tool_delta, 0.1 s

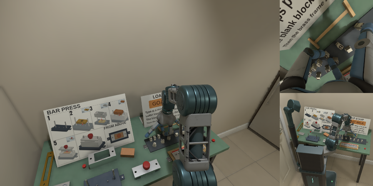R 154 653 585, 0 100 0, 40 0 -92, 18, tips 0 -19 157, 124 0 138, 0 18 157, -124 0 138. Base. Camera 1474, 0 53 85, 100 0 0

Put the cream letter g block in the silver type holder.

R500500503500500500501t500500499i500500500m500500500r500500500 B500500500
